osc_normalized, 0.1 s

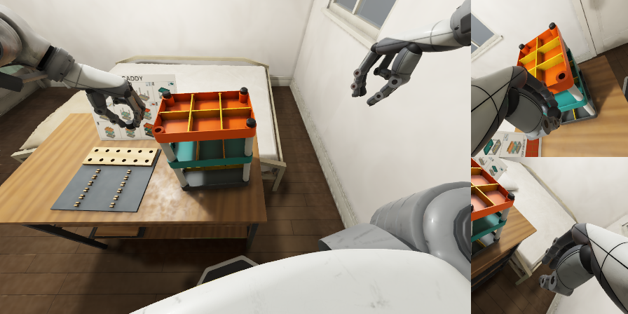R 363 -402 420, 1 1 -100, 100 -1 1, 19, tips 16 33 134, 26 68 135, 6 68 136, -10 43 71. L 548 145 332, 1 3 -100, -9 100 3, 16, tips 16 -34 133, 26 -66 135, 7 -66 135, -11 -46 60. Base. Head -17 52. Camera 126 -23 627, 59 -18 -79, -30 -95 0

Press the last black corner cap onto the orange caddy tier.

[0.001, -0.002, -0.001, 0.000, 0.000, 0.000, 0.63, 0.000, 0.000, 0.000, 0.000, 0.000, 0.000, 0.000, 0.000, 0.000, 0.000, 0.000, 0.000, -0.066, -0.101, 0.073, 0.004, 0.003, -0.106, 0.98, 0.000, 0.000, 0.000, 0.000, 0.000, 0.000, 0.000, 0.000, 0.000, 0.000, 0.000, 0.000, 0.000, 0.000, 0.000, 0.000, 0.000]
